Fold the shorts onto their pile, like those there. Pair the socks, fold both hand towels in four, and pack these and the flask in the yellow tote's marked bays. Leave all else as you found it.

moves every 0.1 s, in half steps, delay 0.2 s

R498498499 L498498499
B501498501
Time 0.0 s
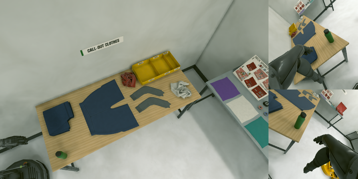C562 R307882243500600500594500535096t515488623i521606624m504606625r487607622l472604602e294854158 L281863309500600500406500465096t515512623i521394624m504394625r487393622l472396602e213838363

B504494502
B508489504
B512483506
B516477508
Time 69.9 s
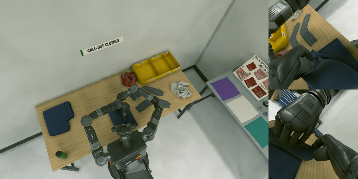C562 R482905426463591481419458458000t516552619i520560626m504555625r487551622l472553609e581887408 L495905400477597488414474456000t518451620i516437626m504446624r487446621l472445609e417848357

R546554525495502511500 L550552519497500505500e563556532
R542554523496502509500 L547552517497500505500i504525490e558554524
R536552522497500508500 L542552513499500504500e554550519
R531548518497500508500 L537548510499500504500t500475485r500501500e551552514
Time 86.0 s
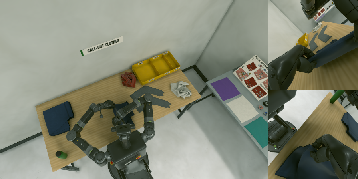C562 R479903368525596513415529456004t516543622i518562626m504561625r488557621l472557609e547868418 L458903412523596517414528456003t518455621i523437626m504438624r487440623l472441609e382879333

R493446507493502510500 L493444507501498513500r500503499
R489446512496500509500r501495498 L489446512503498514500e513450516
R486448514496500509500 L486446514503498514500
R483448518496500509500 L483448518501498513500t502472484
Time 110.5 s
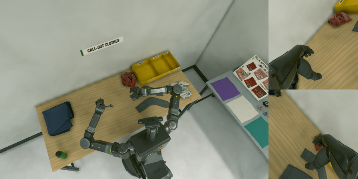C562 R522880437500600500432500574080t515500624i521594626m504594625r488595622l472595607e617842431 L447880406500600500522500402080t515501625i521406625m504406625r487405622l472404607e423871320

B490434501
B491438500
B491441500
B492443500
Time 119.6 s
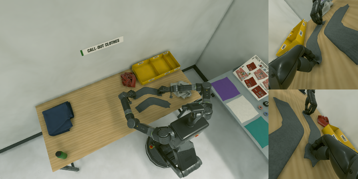C562 R591932466484599506406483530000t515548623i521556627m504552625r488548622l473550609e698872454 L515932453513599510422517439000t514451619i518444625m503445624r487449622l473447609e514890365

Rt501504498i499491497m501497498
R503500499t503522490i498480492m501491495 L501498498
R502492497t505536480i496474488m502488493 L502490497
R503480492t507538478i499471487m502487494 L504480493i502521490m502510495e489492491
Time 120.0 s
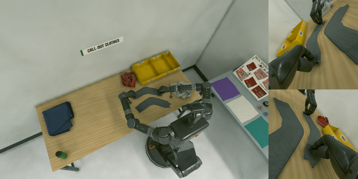C562 R591932466484599506406483530000t514548624i521554627m504550625r488547622l473549609e698872454 L515932453513599511422517439000t513451620i517444625m503444624r487449622l473447609e514890365

R502468487 L507468490
R504462483 L507462486m501511495
R503464481 L509462482
R503478485 L506476487r500501500
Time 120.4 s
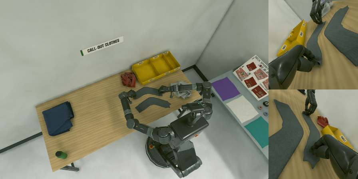C562 R591927464484599506406483530000t513552623i522551626m502548626r488547622l473549609e700870454 L516927452513599510422516439000t515450620i522444625m505443625r487449622l473447609e511888362

Rt502491502i499499500m502502500r500504500l500504500 Ll500501500
Lm501511494
hold
Rt501495500i500496499
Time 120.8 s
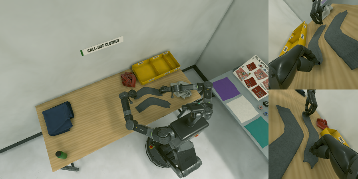C562 R592924462484599505406483530000t513549623i522553627m503549625r488549622l473551609e700869454 L517924450513599510422516439000t515450620i522444625m504444625r487450622l473448609e510888360

Rt501502498i500493497m500500499
Ri500494498
Rt500500499i499496499m499501501
R501498498t500498500i499497499m499502501
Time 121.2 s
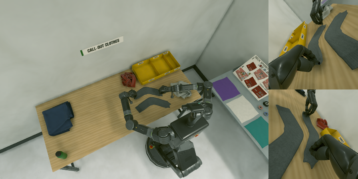C562 R592924462484599505406483530000t514548622i523552626m504549625r488551622l473553609e700869454 L517924450513599510422516439000t515450620i522444625m504444625r487450622l473448609e510888360

Rt500497500i499497499
R500498500t500494501i500501500m499505501r500502500l500502500
R499498502499500497500t500490501i501505500m499508501r500505500l500505500
R495498504t500487502i500510501m499510501r500508500l500508500
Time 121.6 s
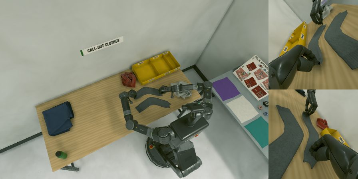C562 R592924462484599505406484530000t514546622i522552626m503550625r488551622l473553609e700869454 L517924450513599510422516439000t515450620i522444625m504444625r487450622l473448609e510888360

R494498506498500496500t500492501i500506500m500506500r500506500l500506500
R495500504498500496500t500492501i499507500m501507500r500508500l500507500
R495498504499500494500r500505500
R494498506t501493501i499506500m501507500r500507500l500507500
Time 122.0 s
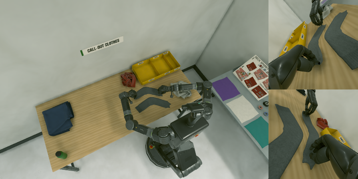C562 R590924464487599504406487530012t514533623i522561626m502560626r488560622l473562609e698868455 L517924451513599510422516439000t515450620i522444625m504444625r487450622l473448609e510888360

R494500506499500497500t501496500m501504500r500504500l500504500
R495502504498500496500t501494500i500506499m501507500r500507500l500507500
R495500504499500494500t501498500i499502499m501503499r500503500l500503500
R495500504499500494500t500493501i499506500m500507500r500507500l500507500
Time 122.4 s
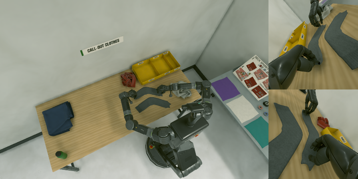C562 R589925465490599503405490530026t515526624i522567626m504567626r488567622l473569609e695868456 L517924450513599510422516439000t515450620i522444625m504444625r487450622l473448609e510888360

R495502504498500496500t500496501i500504500m500503500r500504500l500504500
R495502504498500496500t500492500i500508500m500507500r500507500l500508500
R496502502499500494500t500497500i500503500m500503500r500502500l499503500
R495504504t500493500i500507500m500507500r500507500l500507500
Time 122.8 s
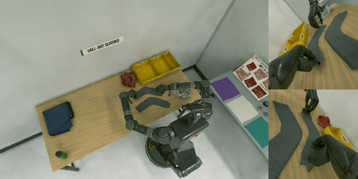C562 R588926466494600501405494530039t515520625i521574626m504573625r488574622l473576609e692867457 L517924450513599510422516439000t515450620i522444625m504444625r487450622l473448609e510888360

R496508502499500497500t500494500m500506500r500506500
R496514502l500504500
R499520502
R500520500
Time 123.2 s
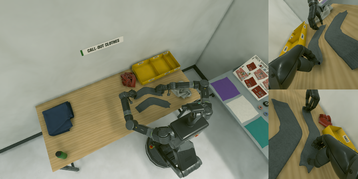C562 R587928467496600501405496530053t515513624i521580626m504581625r488581622l473583609e690868457 L516924450513599510422516439000t515450620i522444625m504444625r487450622l473448609e510888360

R501518498
R501514498
R501510498
hold
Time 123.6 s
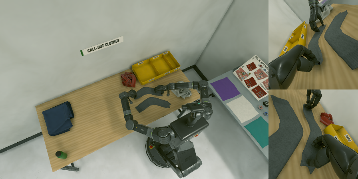C562 R587932467496600501405496530054t515512624i521581626m504581625r488582622l473583609e689870457 L517924450513599510422516439000t515450620i522444625m504444625r487450622l473448609e510888360

L501498498
Rt501501500
hold
hold
R500504500t501504500i500499500m500499500r500496500l500496500
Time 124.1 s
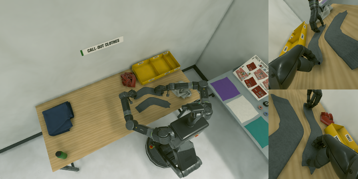C562 R587932467497600501405497530054t515512624i521581626m504581625r488582622l473583609e689870457 L517924450513599510422516439000t515450620i522444625m504444625r487450622l473448609e510888360

R498504499t501512499i500494499m500497499r500494500l500494500
R497504501t502526496i500487498m500493499
R497506501t503538489i499480496m500489498r500496500l500497500
R497504501t503532489i499482496m500488498r500495500l500495500
R498500499t501514496i500489498m500490499r500492500l500492500
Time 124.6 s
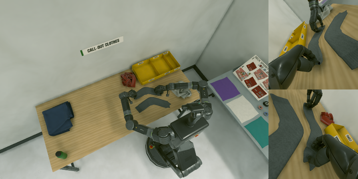C562 R586933467497600501405496530010t517543618i520564623m504572623r488575622l473577609e688870457 L516924450513599510422516439000t515450620i522444625m504444625r487450622l473448609e510888360

R498498499t499497503i500496500r500491500l500491500
R497498501t499494504i500497500m500498501r500493500l500493500
R497500501t499491504i500500501m500501501r500498500l500498500
R497500501t499487504i500504501m500503501r500502500l500502500
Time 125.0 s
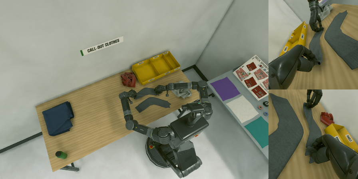C562 R585933468496600501405496530005t516544619i521561623m504565623r488566622l473567609e687871457 L517924450513599510422516439000t515450620i522444625m504444625r487450622l473448609e510888360

R497500501t499484504i500508502m500504502r500504500l500504500
R496500499t499488503i500506502m500502502r500501500l500502500
Rt499489502
R498504499t500495502i501499501m500498501r500497500l500497500
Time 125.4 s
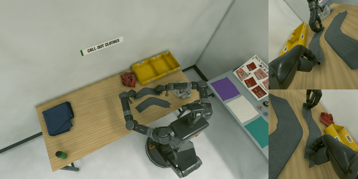C562 R584932468496600501405496530021t515532623i521567625m504568625r488568622l473570609e686871457 L516924450513599510422516439000t515450620i522444625m504444625r487450622l473448609e510888360

R499504502t500502500i500498499m500499499r500495500l500494500
R499504502t501514497i500492498m500497499r500495500
Rt503527490i499486495m500493497r500496500l500496500
R497504501t504533485i499483494m500491497
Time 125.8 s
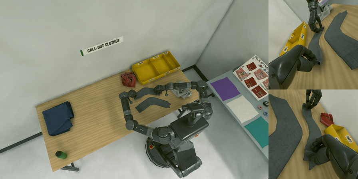C562 R583932468496600501405496530011t516538622i521561624m504565624r488562622l473564609e685871457 L517924450513599510422516439000t515450620i522444625m504444625r487450622l473448609e510888360

R496500499t503525487i500486494m500492497r500498500l500498500
Ri500484494m500493498r500498500l500498500
R497500501t504523487i499483493r500498500l500498500
R496500499t504523487i499482493m501493498r500498500l500498500
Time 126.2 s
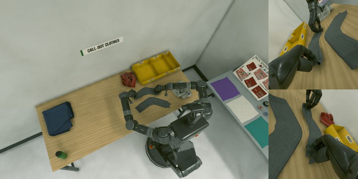C562 R582933468496600501405496530000t516547619i521560624m504559623r488560622l473562609e685871457 L517924450513599510422516439000t515450620i522444625m504444625r487450622l473448609e510888360

R496500499i499481493m501493498r500498500l500498500
R497500501t504523487r500498500l500498500
R497500501t504524486i498480492m500492497r500498500l500498500
R497502501l500498500
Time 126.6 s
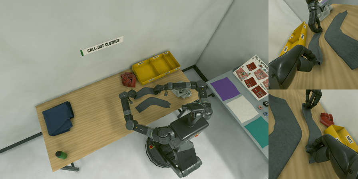C562 R581932469496600501405496530000t516547620i521560624m505558624r488557622l473560609e684871457 L517924450513599510422516439000t515450620i522444625m504444625r487450622l473448609e510888360

R498502499t504525486i499479492m500492497r500499500
Rr500499500
Rr500499500l500499500
Rt505526485i501478491m501491496r500498500
Rt505527485l500499500
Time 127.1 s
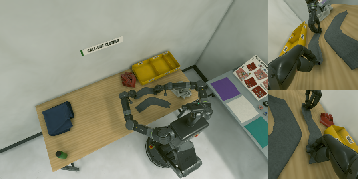C562 R581932469496600501405496530000t515546620i519560625m504558624r488555622l473557609e683871457 L517924450513599510422516439000t515450620i522444625m504444625r487450622l473448609e510888360

Rl500499500
Rt504526485l500499500
Ri493481492m500490496r500499500l500499500
R502500497
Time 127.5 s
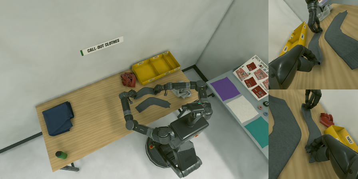C562 R581932469496600501405496530000t516548620i526558625m504558624r488554622l473556609e683871457 L517924450513599510422516439000t515450620i522444625m504444625r487450622l473448609e510888360

R504492498i495480491 L501496498
R505482496t507526484i499478490m501489495l500499500 L502494497
R504468491i500477490r500499500e502478504 L504488493
R506460484 L508486488
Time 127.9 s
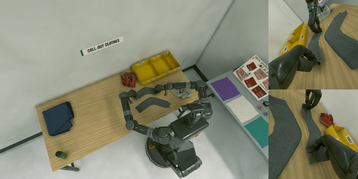C562 R581930468496600501405496530000t514548620i522559625m503559625r488553622l473555609e684870457 L517924450513599510422516439000t515450620i522444625m504444625r487450622l473448609e510888360

R509460479 L510486485
R510464473i494480491m502489495l500499500 L512488482
R514468468 L514486476
R514474464 L515486469
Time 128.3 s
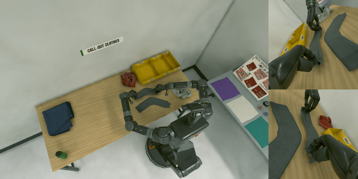C562 R582923465496600501405496530000t513549620i523557625m503558625r488553622l473555609e686866458 L518921448513599510422516439000t515450620i522444625m504444625r487450622l473448609e509888357

R517480456t509526485i502477490 L518486462
R519484453m501487494 L520488458
R522488452r500499499 L520490458
R523494455m501486494 L520494458
